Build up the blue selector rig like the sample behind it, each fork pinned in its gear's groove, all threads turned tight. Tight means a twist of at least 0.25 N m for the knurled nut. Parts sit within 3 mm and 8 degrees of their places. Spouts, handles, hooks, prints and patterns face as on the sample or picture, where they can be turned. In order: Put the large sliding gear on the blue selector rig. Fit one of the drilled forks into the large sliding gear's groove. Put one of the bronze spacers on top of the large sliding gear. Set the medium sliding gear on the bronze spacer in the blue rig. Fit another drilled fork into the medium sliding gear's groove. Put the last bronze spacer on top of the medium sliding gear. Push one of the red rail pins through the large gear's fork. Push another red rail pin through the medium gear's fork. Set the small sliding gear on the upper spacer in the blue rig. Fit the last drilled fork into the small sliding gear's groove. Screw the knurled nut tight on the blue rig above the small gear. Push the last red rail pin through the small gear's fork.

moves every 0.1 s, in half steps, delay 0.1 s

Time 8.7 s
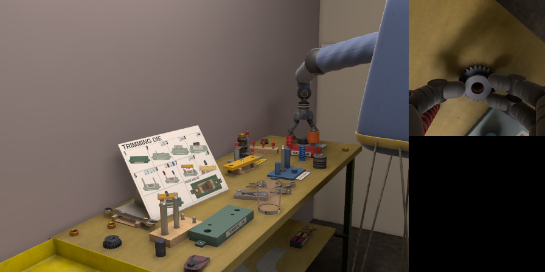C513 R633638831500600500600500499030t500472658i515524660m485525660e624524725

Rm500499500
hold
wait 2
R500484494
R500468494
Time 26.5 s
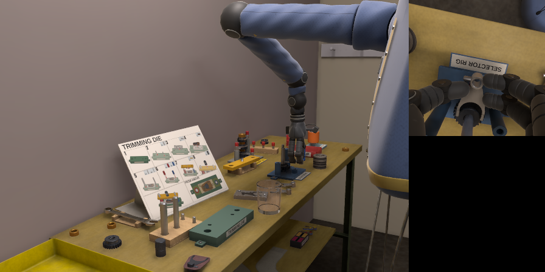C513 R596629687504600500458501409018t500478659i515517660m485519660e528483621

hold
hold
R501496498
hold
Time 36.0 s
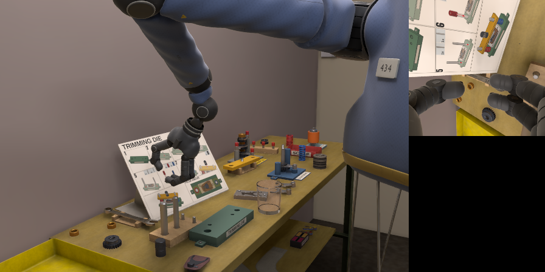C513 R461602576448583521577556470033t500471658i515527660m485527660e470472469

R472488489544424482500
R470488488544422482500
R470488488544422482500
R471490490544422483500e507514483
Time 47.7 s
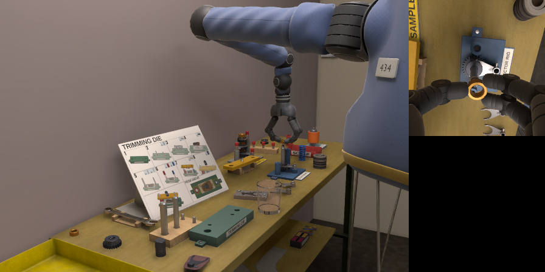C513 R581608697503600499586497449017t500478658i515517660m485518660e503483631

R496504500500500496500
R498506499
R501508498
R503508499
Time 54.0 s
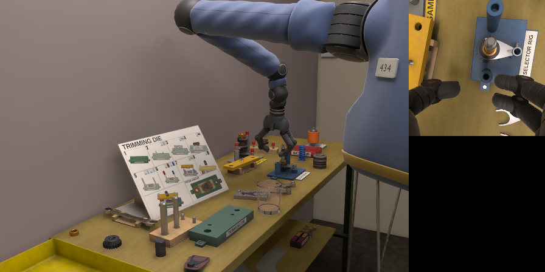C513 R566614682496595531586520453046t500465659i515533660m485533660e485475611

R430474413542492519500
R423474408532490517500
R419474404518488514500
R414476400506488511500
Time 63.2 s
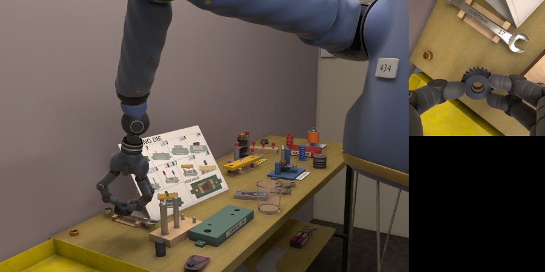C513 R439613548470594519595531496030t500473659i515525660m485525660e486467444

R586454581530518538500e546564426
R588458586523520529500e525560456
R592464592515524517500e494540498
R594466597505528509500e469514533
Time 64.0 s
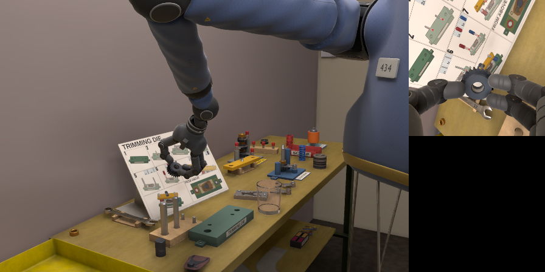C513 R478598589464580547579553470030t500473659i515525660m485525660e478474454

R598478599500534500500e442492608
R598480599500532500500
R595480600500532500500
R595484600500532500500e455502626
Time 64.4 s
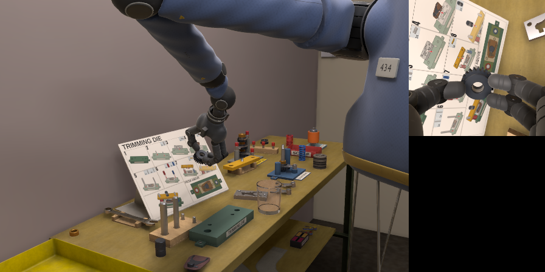C513 R498594610476581554569553451030t500473659i515525660m485525660e465472480

R597484601500534500500e461502637
R596486598501534503500e469506634
R598488599501534503500e474514636
R596490598502532501500e483516636
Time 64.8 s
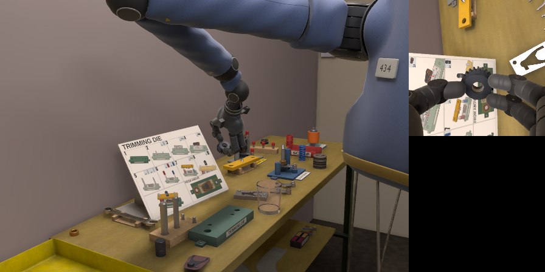C513 R519592632489581558554554436030t500473659i515525660m485525660e458471511

R599492601502532501500
R595494600503532503500
R597494601503530503500
R596498598499530502500
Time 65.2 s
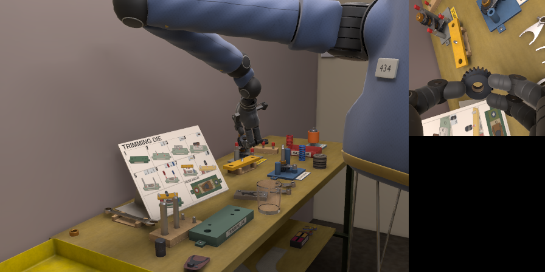C513 R540591655501580560537555426030t500473659i515525660m485525660e458475543

R588500590490524503500e522518645
R578498580483520504500e535498646
R572498573477516503500e548480647
R562500565470514505500e562472649
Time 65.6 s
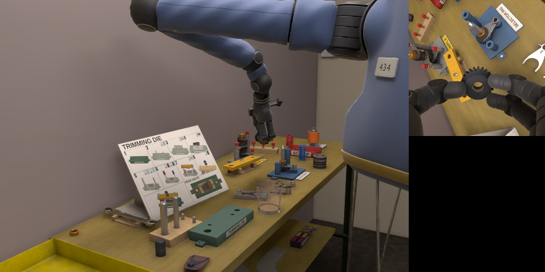C513 R557592673509587549523546415030t500473659i515525660m485525660e466474575

R557500560466510508500
R557504560464508509500
R557508560461508510500
R557512560461506510500
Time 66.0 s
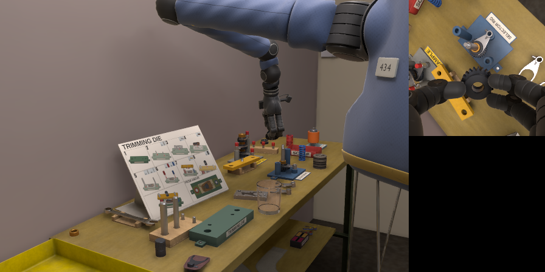C513 R569594685506597524515522404030t500473659i515525660m485525660e483470606

R557518560466504510500
R551522554473502508500
R540526538482502506500
R526524521491502505500
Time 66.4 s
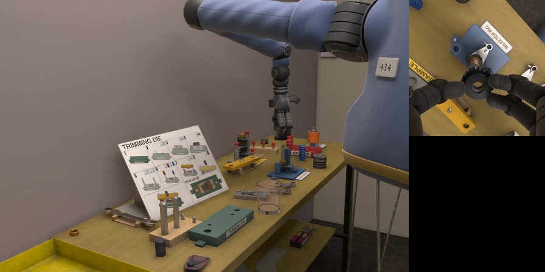C513 R579600696501600502512502401029t500473659i515525660m485525660e501475628

R511518509
R506510502
R501502498
R501498498
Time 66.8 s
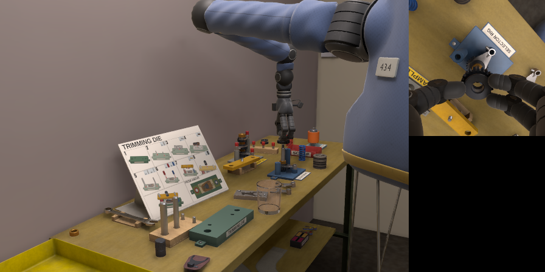C513 R581603698500600501511501401029t500473659i515525660m485525660e504477631

hold
hold
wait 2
R502496496
hold
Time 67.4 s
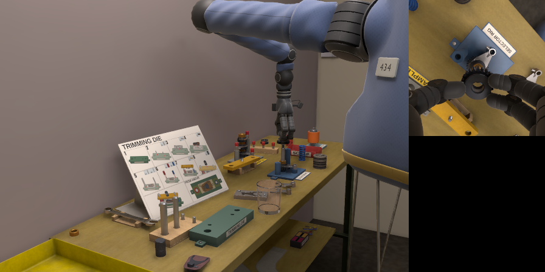C513 R581603698500600501511501401029t500473659i515525660m485525660e504477631

R501496498
hold
hold
R503504497
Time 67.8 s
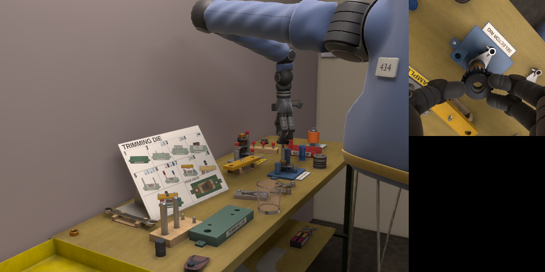C513 R581603698500600501511501401029t500473659i515525660m485525660e504477631

R502512496
R501516498
R503514499
R503510499
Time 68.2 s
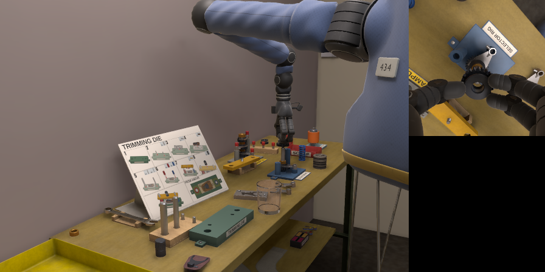C513 R580607698500600501511501401029t500473659i515525660m485525660e505477632

R503506499
R503504497
R503504497
R503502499t500508496i500495499m500494497
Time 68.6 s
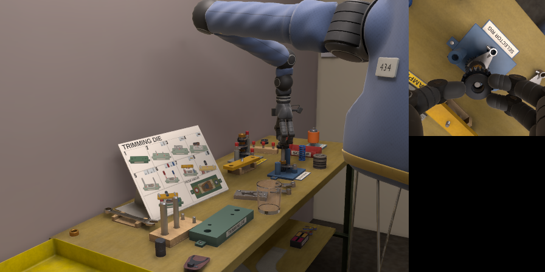C513 R580609697500600501511501401029t500473659i515525660m485525660e505478632

R503502499
R503502499
R501504498
R501510498
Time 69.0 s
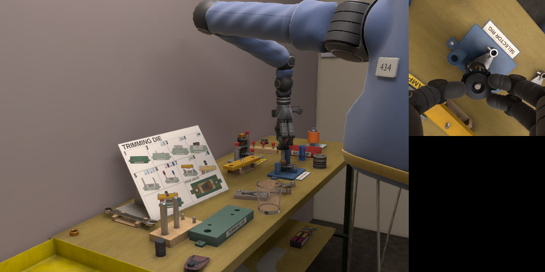C513 R581610698500600501511501401029t500473659i515525661m485525660e505478633

R501518498
R501534498
R501544498
R501540498
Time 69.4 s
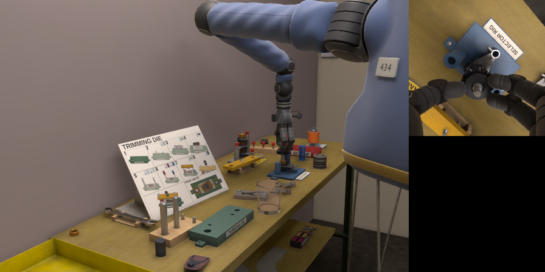C513 R581617698500600501511501401029t500473659i515525661m485525660e507479635

R502528496
R502516496
R502510496
hold
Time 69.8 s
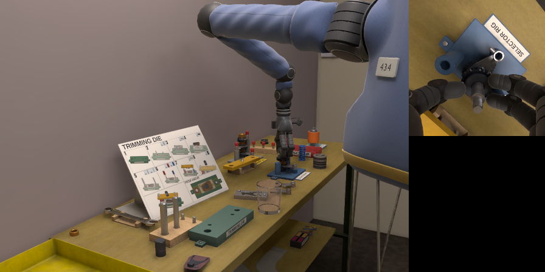C513 R581623698500600501511501401029t500473659i515525661m485525660e509480636

hold
R501500498t500506497i500496499m500495498
Rt500502499i500499500m500498499
Rt500499500i500501500m500501500
Rt500498500i500502500m500503500
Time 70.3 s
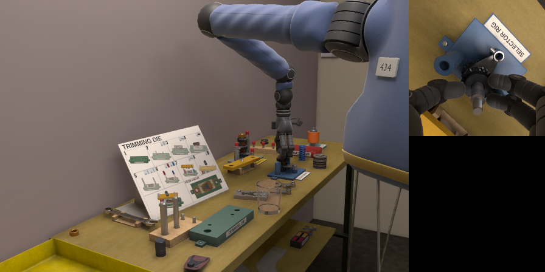C513 R581623698500600501511501401030t500473659i515524660m485525660e509481636

Rt500496500i500504500m500504500
R501498498t500495500i500505500m500505500
Ri500505500
Rt500498500
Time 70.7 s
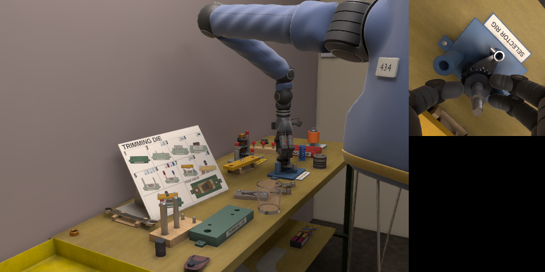C513 R580623698500600501511501401038t500469659i515528660m485529660e509481636

hold
hold
R503494499t500497500i500503500m500503500
R503484499
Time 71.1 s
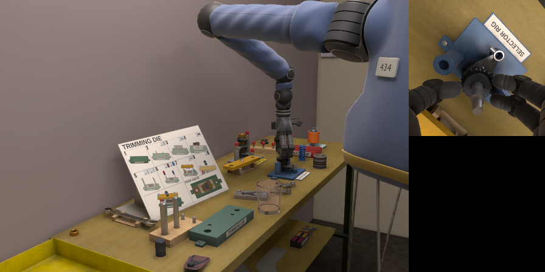C513 R581623698500600501511501401042t500467659i515531660m485531660e509480636

R503468497502500501500t500498500
R502446490506500500500
R500428478513504501500t500503500i500495500m500495500
R498426454526508504500
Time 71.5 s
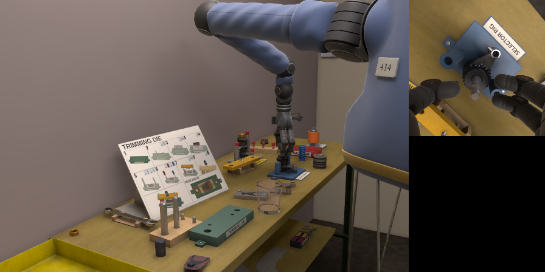C513 R580613696500600506510506401045t500465659i515533660m485532660e504477631

R496442427540514508500t500503500
R492462408547520511500t500502500i500499500m500500499
R492482399546522515500t500504499i500498499m500498499
R493500391538526518500t500501500m500499500
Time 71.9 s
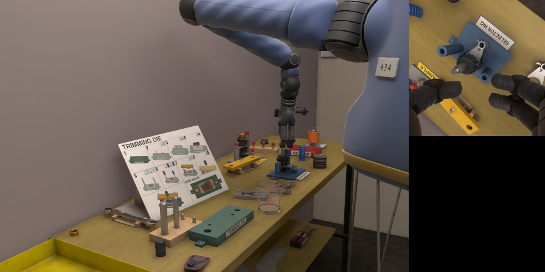C513 R578604679495592538495538407037t500469658i515529660m485529659e493469618

R492512382527528520500t500503499i500497499m500497500e489492485
R490522377506530518500t500499500i500500501m500501500
R490530377485532515500t500501500i500501500m500501500
R488542376469532511500t500500501
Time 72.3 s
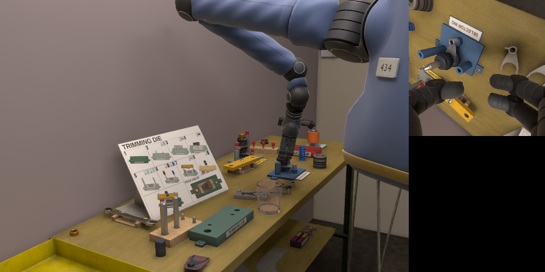C513 R575608653494589546470542414035t500470658i515527660m485528660e491467616

R487550384465530507500i500501500
R489554400471524503500
R493554422479514498500
R498546452488506497500
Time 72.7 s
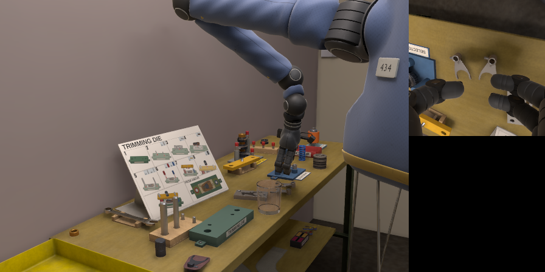C513 R573620632497596529454525415035t500471659i515528660m485528660e489468614

R501534477494502500500
R501518492496502500500
hold
hold
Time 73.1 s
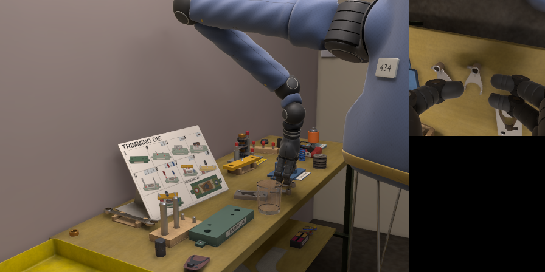C513 R572625629498596526453522415035t500471659i515528660m485528660e490470615

R503496499
hold
hold
R504498500
R506498500
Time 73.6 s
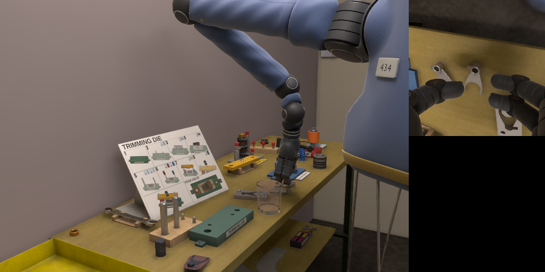C513 R572625629498596526453522415035t500471659i515528660m485528660e490470615

hold
hold
R503498499
hold
R503502503498500499500
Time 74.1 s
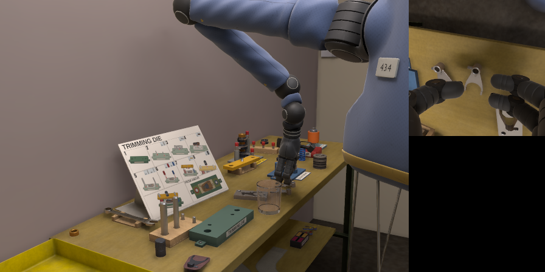C513 R573625629498596526453522415035t500471659i515528660m485528660e490470615

R501512507491500496500
R501522513477498493500
R498532521462498487500
R500536522459498485500
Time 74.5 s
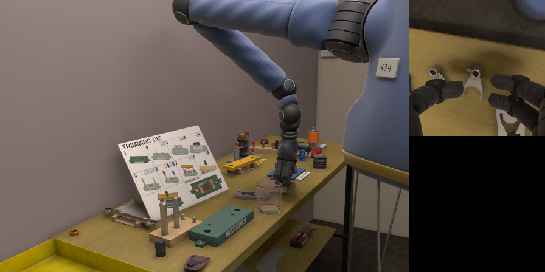C513 R572630631503599511455511412035t500471659i515528660m485528660e489471615

R499534517467500486500
R501532509480500492500
R503530503
R505524498t500505500i500495500m500496500
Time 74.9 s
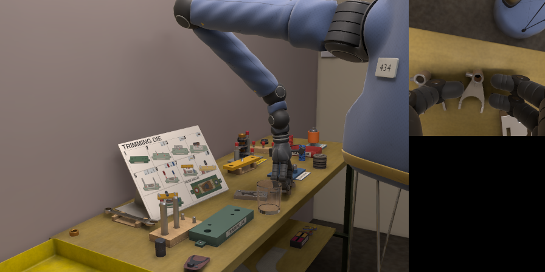C513 R572638634510599494455499411035t500471659i515528660m485528660e491474618

R503516497
R501510498i500495500m500496501
Rt500503500i500495500m500496501
Ri500495500m500495500
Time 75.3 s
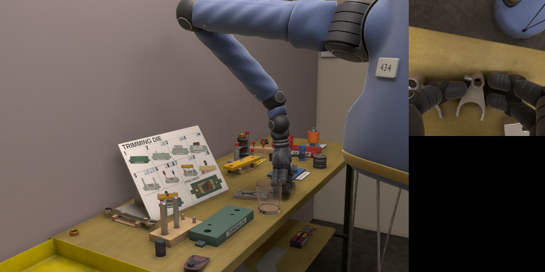C513 R572641633510599494455499411026t500475659i515523660m485524660e492475619

Rt500502500i500495500m500495500
Rt500503500i500495500m500495500
Rt500499500i500495500m500500499
Rt500500499i500500499m500499499
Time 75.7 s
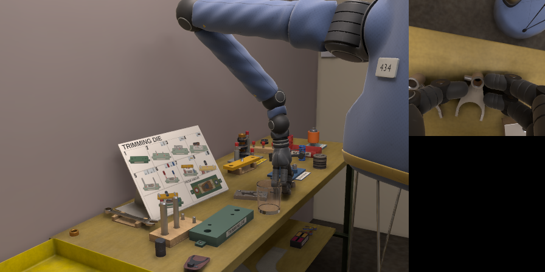C513 R572641633510599494455499411020t500476659i515518660m485520661e492475619

Rt500502498i500499499m500498499
Rt500505497i500499498m500496498
Ri500498499m500496499
Rt500505499i500497499m500495499
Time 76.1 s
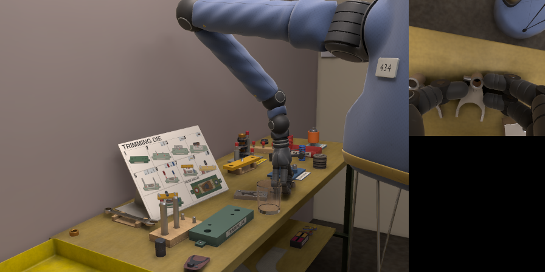C513 R572641633510599494455499411019t500477658i515518659m485520660e492475619

hold
Ri500496499
R503492499t500505498m500495498
R503480499
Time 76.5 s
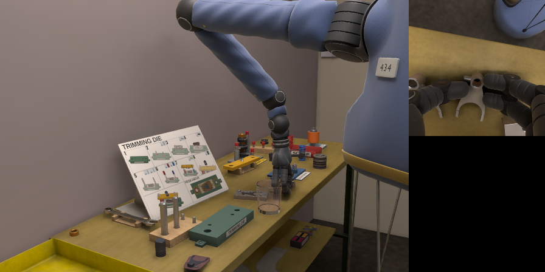C513 R572640633510599494455499411018t500478659i515517660m485519660e492475619

R503462510504506502500
R503446525513516505500
R502440542524534510500
R503440560536560517500
